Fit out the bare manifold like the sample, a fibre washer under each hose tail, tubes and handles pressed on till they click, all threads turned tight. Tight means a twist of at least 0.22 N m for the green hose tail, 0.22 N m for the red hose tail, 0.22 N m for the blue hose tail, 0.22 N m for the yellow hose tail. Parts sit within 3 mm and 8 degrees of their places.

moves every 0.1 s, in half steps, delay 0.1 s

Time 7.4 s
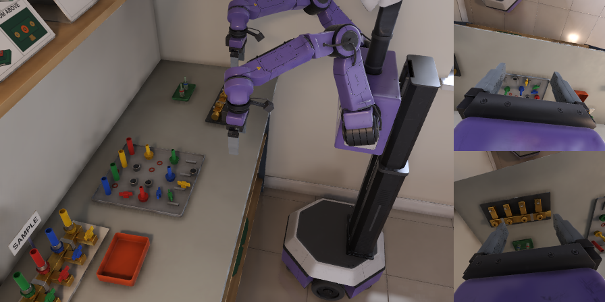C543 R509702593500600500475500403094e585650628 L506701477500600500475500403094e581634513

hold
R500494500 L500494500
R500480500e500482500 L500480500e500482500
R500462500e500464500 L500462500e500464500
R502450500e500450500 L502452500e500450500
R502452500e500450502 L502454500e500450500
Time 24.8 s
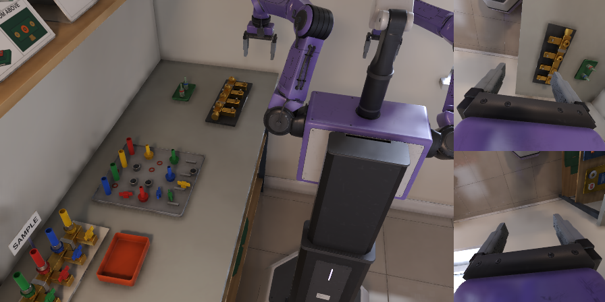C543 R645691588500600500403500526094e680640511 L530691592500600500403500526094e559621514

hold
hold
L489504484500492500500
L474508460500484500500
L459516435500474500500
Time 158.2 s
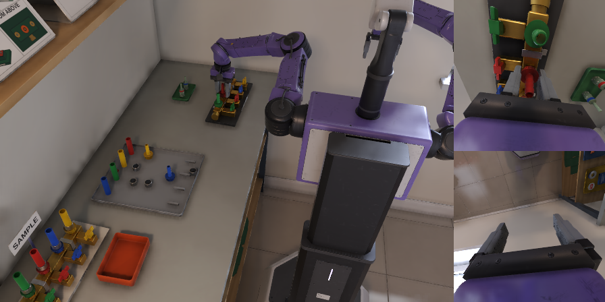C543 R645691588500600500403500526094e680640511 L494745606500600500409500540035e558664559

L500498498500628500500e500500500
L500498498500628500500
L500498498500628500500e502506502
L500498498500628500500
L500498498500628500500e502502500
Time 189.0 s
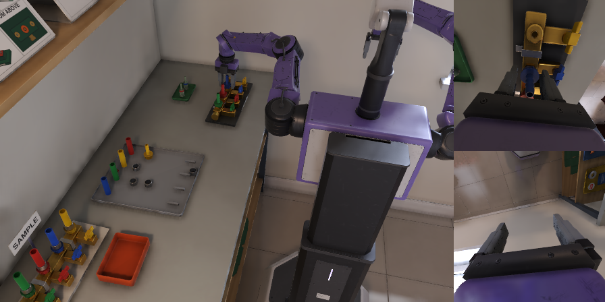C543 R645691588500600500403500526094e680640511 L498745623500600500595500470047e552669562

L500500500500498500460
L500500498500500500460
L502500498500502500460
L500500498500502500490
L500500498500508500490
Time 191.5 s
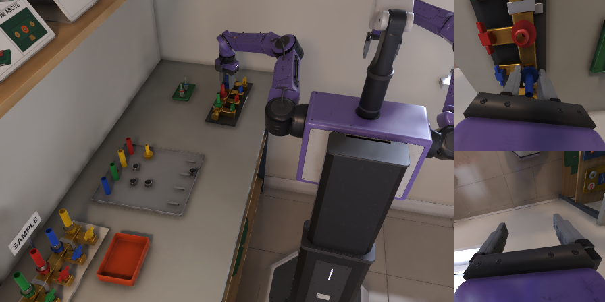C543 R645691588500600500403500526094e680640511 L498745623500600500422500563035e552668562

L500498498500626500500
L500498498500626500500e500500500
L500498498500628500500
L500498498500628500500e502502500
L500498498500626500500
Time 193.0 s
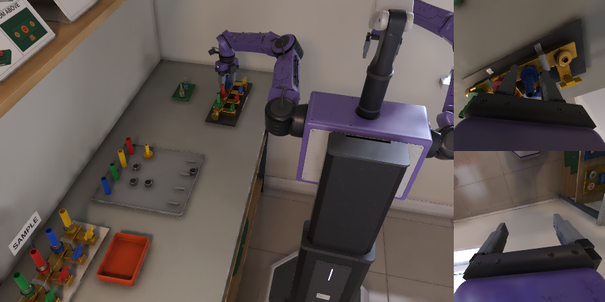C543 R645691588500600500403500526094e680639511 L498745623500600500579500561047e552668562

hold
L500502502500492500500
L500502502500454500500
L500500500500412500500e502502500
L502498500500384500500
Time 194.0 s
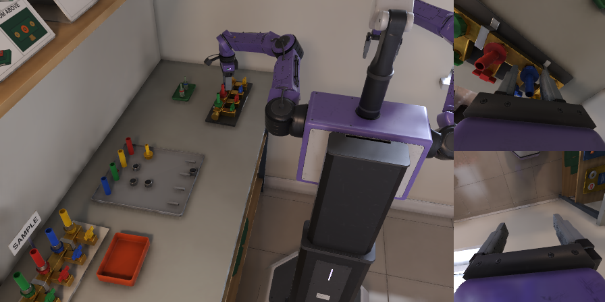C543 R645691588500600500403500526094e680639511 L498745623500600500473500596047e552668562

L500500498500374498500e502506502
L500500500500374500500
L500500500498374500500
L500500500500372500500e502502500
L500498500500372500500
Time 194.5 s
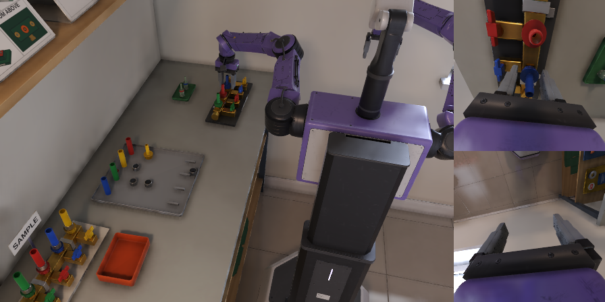C543 R645691588500600500403500526094e680639511 L498745623500600500404500526047e552668562

L500500500500374500500e502506502
L500498500500374498500
L500500498500374498500e500502500
L500500500500372500500
L500500500500374500500e502504502
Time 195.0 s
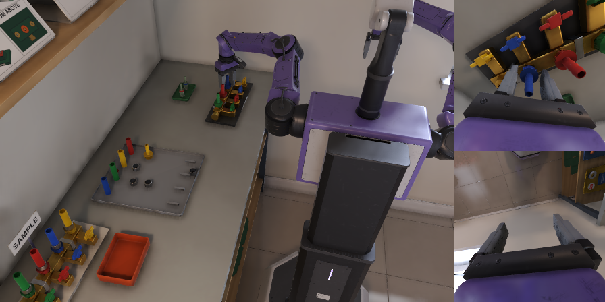C543 R645691588500600500403500526094e680640511 L498745623501600500428501431047e552669562

L500498500500374500500
L500498500500374500500e504502499
L500500500500372500500
L500500500500372500500
L500500500500374498500e502500498
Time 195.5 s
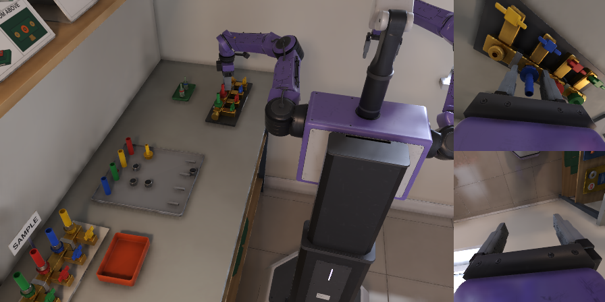C543 R645691588500600500403500526094e680639511 L498745623500600500523500403047e552669562

L500500500500374498500
L500500500500374500500e500504502
L502500500500380500500
L502498500500418500500
hold
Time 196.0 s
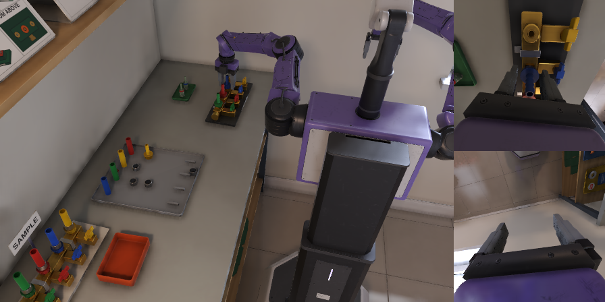C543 R645691588500600500403500526094e680640511 L498745623500600500594500466047e552669562

hold
L500500498500500500460
L500500500500500500460
L500500500500500500465
hold
L500500500500508500500
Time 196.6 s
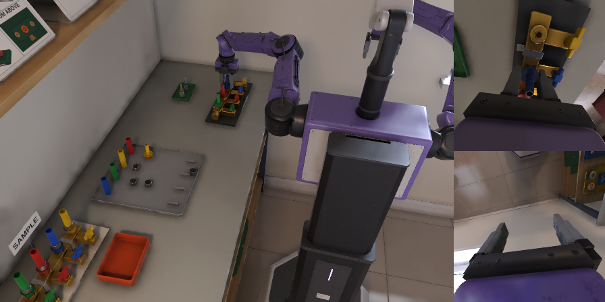C543 R645691588500600500403500526094e680639511 L498745623501600500597499475035e552668562

L500500500500546500500e504508501
L500500500500590500500
L500500500500618502500
L500500500500626502500e502500500
L500500500500626500500
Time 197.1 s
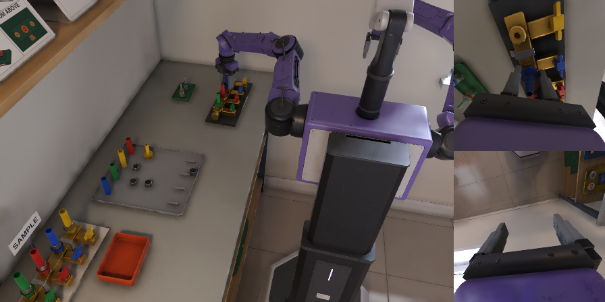C543 R645691588500600500403500526094e680639511 L498745623501600500568500426035e552669562

L500500500502626500500e504502499
L500500500502626500500
L500500500502628500500e504502499
L500500500502626500500
L500500498502626500500
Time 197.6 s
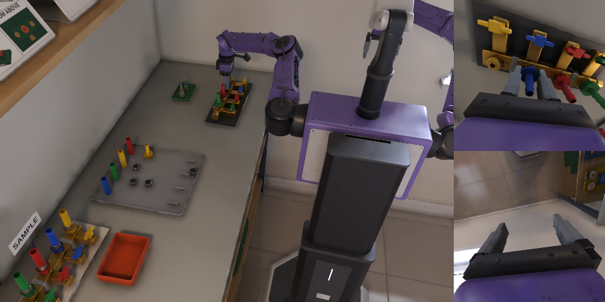C543 R645691588500600500403500526094e680639511 L498745623500600499472500404035e552669562

L500500498502626500500e500498500
L500500498502628500500
L500500498502628500500e504502499
L500500498502626500500
L500500498500626498500e502500498
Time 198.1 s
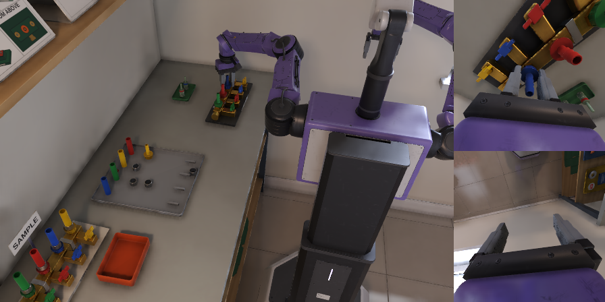C543 R645691588500600500403500526094e680640511 L498745623500600500403500475035e552669562

L500498498500626498500
L500498498500628500500e496500503
L500498498500626500500
L500498498500626500500e500500500
L500498498500626500500
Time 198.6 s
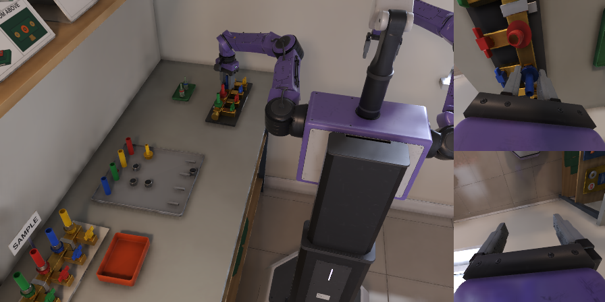C543 R645691588500600500403500526094e680640511 L498745623500600500429500570035e552669562

L500498498500628500500e498500500
L500498498500628500500
L500498498500626500500e500500500
L500498498500626500500
L500498498500626500500e498502502
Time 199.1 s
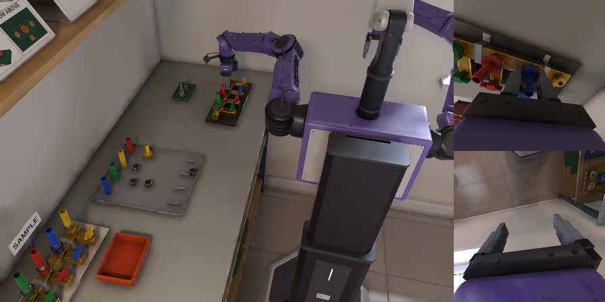C543 R645691588500600500403500526094e680640511 L499745623501600500523500597035e552668562

L500498498500620500500
L500498500500582500500
hold
hold
hold
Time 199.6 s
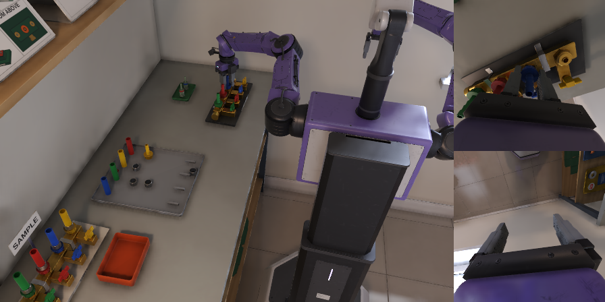C543 R645691588500600500403500526094e680640511 L498745623501600500579500562035e551668562

L500498500500500500512
hold
L500498498
hold
L500500500500494500500
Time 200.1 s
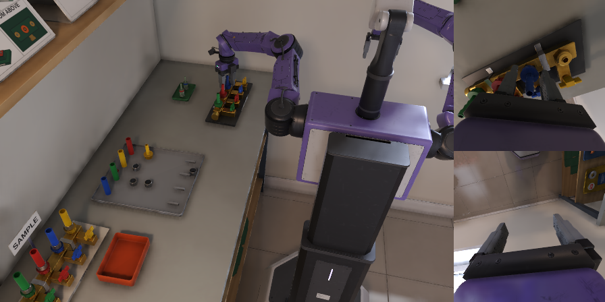C543 R645691588500600500403500526094e680640511 L498745623501600500579500562047e551668562

L500500500500456500500e506504499
L500500500500412500500
L500500500500384500500e506504499
L500500500500376500500
L500500500500376500500
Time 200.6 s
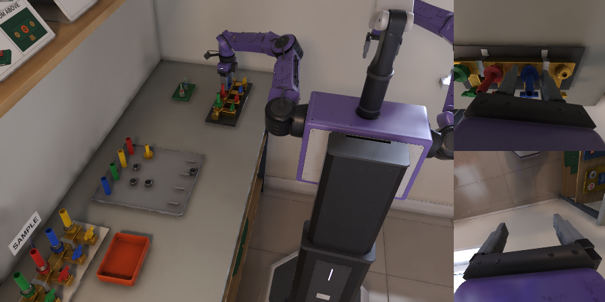C543 R645691588500600500403500526094e680639511 L498745623501600500534499594047e552668562

L500500500500376500500e502502500
L500500500500376500500
L502500500500376500500e504504501
L500498500500376498500
L500500498500376498500e500504502
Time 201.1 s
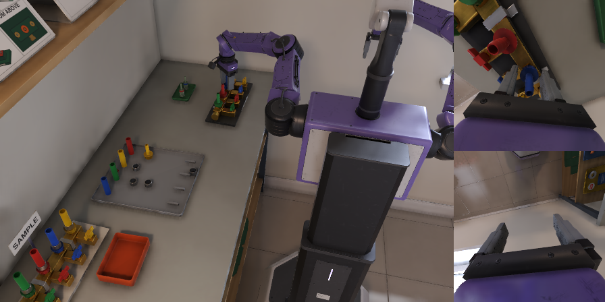C543 R645691588500600500403500526094e680640511 L498745623500600501438499579047e552668562

L500500498498374498500
L500500498498374500500e502506502
L500498500500376500500
L500500500500376500500e502502500
L500500500500376500500
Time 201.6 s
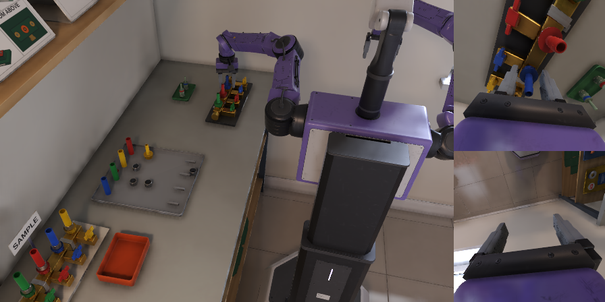C543 R645691588500600500403500526094e680639511 L498745623500600500401500489047e552669562

L500500500500376500500e500504502
L500500500500376500500
L500500500500374500500e500500500
L500500500500374498500e500502500
L500498500500376498500
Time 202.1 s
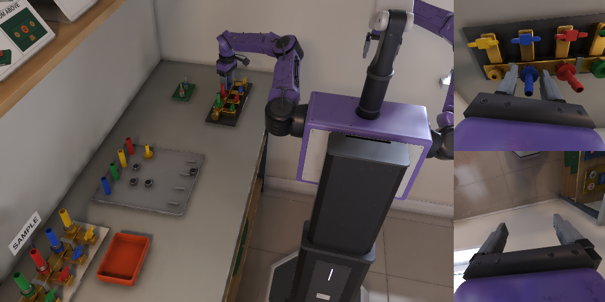C543 R645691588500600500403500526094e680639511 L498745623500600500457500410047e552669562

L500498500500376500500
L502500500500376500500e504502499
L502500500500376500500
L500500500500376500500
L500498500500376500500e500500500
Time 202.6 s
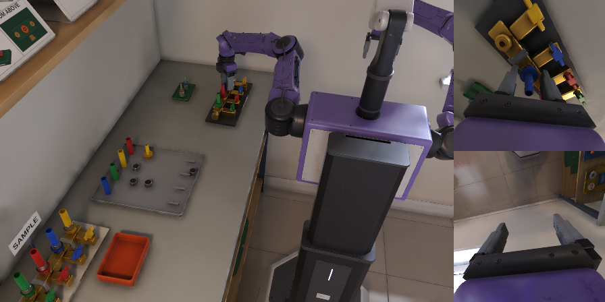C543 R645691588500600500403500526094e680640511 L498745623500600500554500416047e552669562

L500500500500374500500
L500500500500374500500e502504502
L500500500500382500500
L500500500500422500500
L500500500500464500500
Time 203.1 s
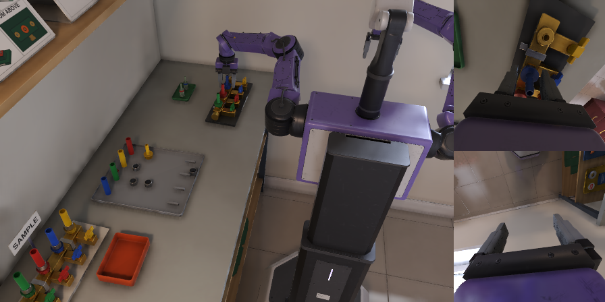C543 R645691588500600500403500526094e680639511 L498745623500600500600500498047e552669562

hold
L500498500500498500460
L500498500500500500460
L500498498500500500465
hold
L500498498500508500500
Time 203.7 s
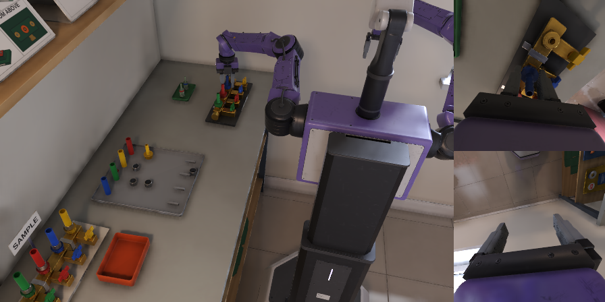C543 R645691588500600500403500526094e680639511 L498745623500600500600500507035e552669562

L500498500500546500500e500506502
L500498500500588500500
L500498500500616500500e502504500
L500498500500624500500
L500498498500626500500
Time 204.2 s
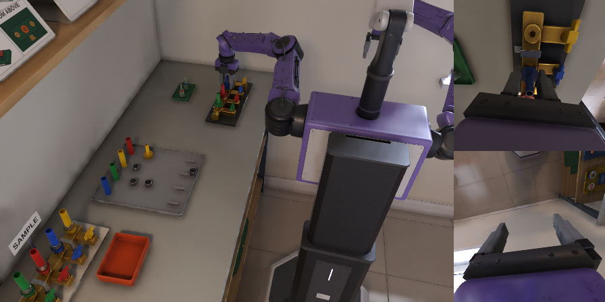C543 R645691588500600500403500526094e680639511 L498745623500600500588500453035e552669562

L500498498500626500500e502500500
L500498498502626500500
L500498498502626500500
L500498498502626500500e500500500
L500498500502624500500
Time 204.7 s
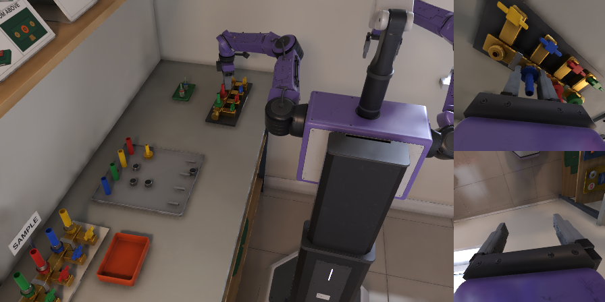C543 R645691588500600500403500526094e680639511 L498745623500600500505500400035e552669562

L500498500502624500500
L500498500502626500500e502500500
L500498498502626500500
L500498498502626500500
L500498498502624500500e500498500
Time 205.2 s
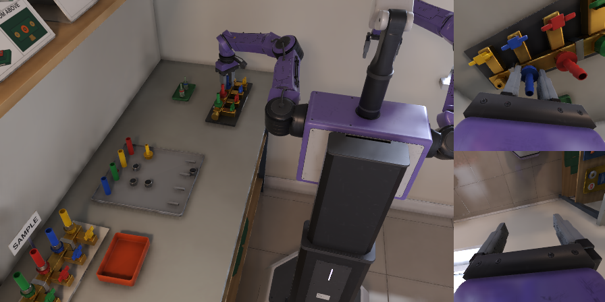C543 R645691588500600500403500526094e680639511 L498745623500600500418500443035e552669562

L500498498502626500500
L500498498502626500500e502500500
L500498498500626500500
L500498498500626500500e496502503
L500496498500626500500
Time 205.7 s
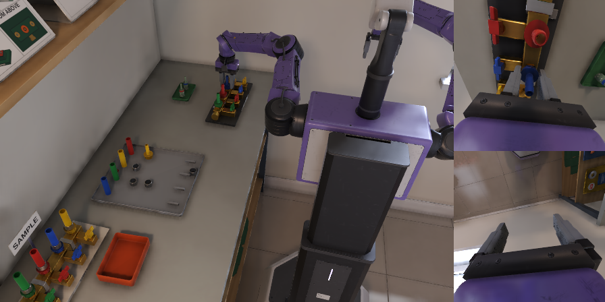C543 R645691588500600500403500526094e680639511 L498746623500600501409500541035e552669562

L500496498500626500500e500500500
L500496498500624500500
L500496498500624500500e500502500
L500496498500626500500
L500496498500626500500
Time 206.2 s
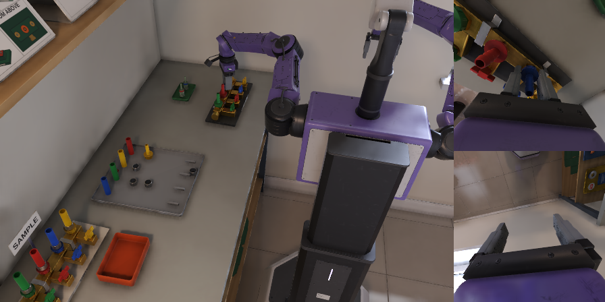C543 R645691588500600500403500526094e680640511 L498746623501600500486500599035e552668562

L500496498500618500500e500498500
L500496498500580500500
hold
hold
L500496498500506500500
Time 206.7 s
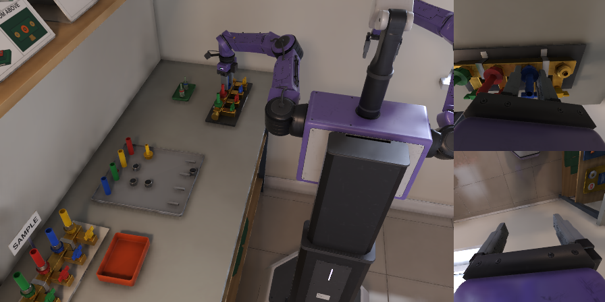C543 R645691588500600500403500526094e680639511 L498746623501600500548500588035e552668562

hold
hold
L500496498500504502513
hold
hold
hold
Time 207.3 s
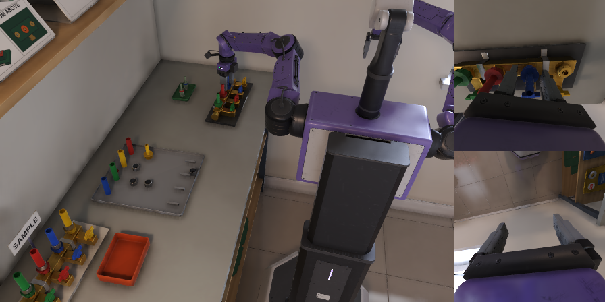C543 R645691588500600500403500526094e680639511 L498745623500600500550500587048e552668562

L500498502
L500478502
L500452500
L497422494502498500500
L488406482500494500500e499452482
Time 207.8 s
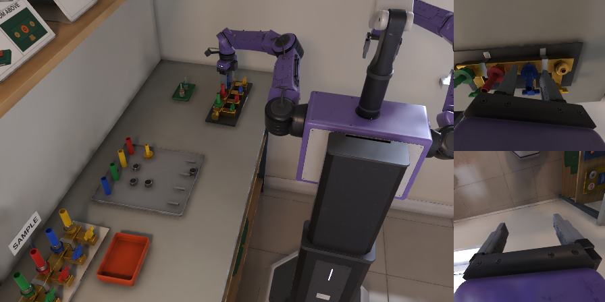C543 R645691588500600500403500526094e680639511 L498741623500600500550500586048e552666561

L462408452500484500500e500448478
L436426419500472498500e497450476
L416448394500464498500e492456479
L408468383500460500500e487466484
L406484380498460500500e478474490
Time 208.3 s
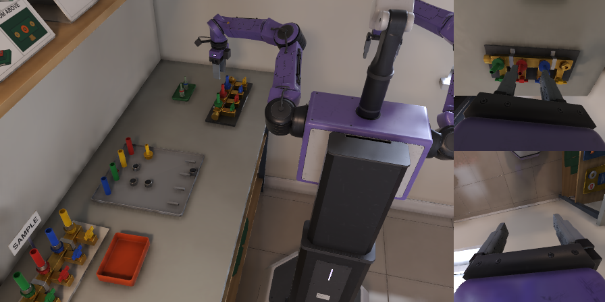C543 R645691588500600500403500526094e680640511 L488723610500600501536499593048e552654556

L404492380498458500491e468480494
L403500378498458500500e458486496
L403504378498458500500e451492497
L403508378498460500500e443496499
L403508378498460502500e435498498
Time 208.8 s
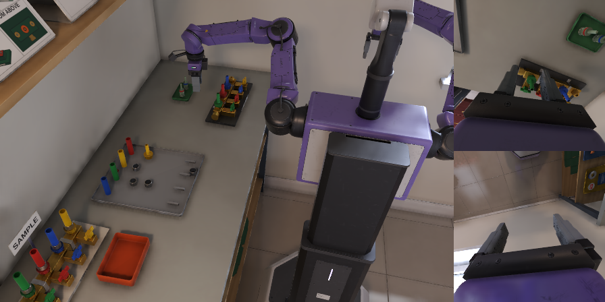C543 R645691588500600500403500526094e680640511 L466721582500600501504499600048e544650555

L404512380500460502500e426502496
L406514380500458502500e417506493
L406516380498458500500e410510489
L406516380498458500500e405512482
L404518380498460500500e399516475
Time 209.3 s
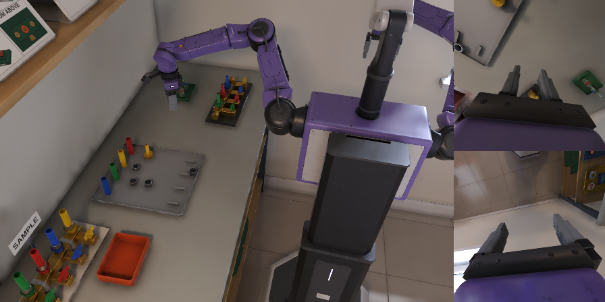C543 R645691588500600500403500526094e680640511 L443723553500600501470500595039e525650553

L404520380500460502500e398520467
L404522380500460502500e396526459
L406524382498460502500e396532449
L406524382498460502500e397536438
L406526384498460502500e401542431
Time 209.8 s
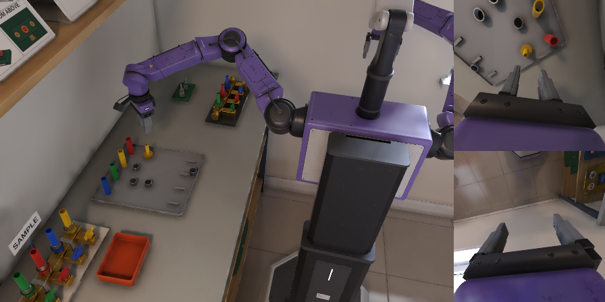C543 R645691588500600500403500526094e680639511 L421728525500600500441500581039e501655544

L409526389500462502500e408546424
L418526400500464502500e418552424
L433524417500472502500e436548431
L447522435498478502500
L464524460498486502500
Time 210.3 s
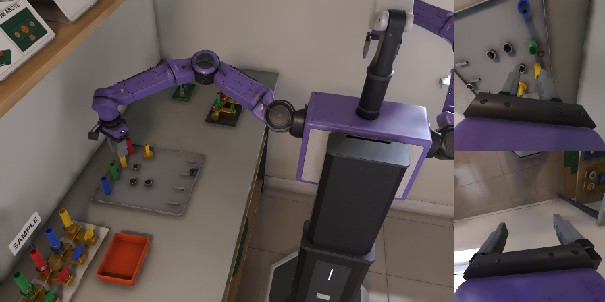C543 R645691587500600500403500526094e680640511 L402734500501600500420501560039e480665527

L479524477498492502500
L490516492500496502500
hold
L498500500
hold
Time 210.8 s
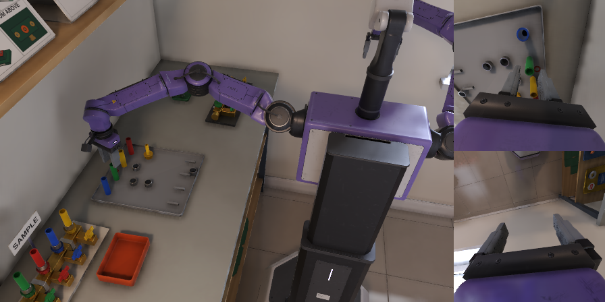C543 R645691588500600500403500526094e680640511 L397739494500600500416500554039e475671521

hold
L500522500
L500544500
L500558500
L500554500
L500540500
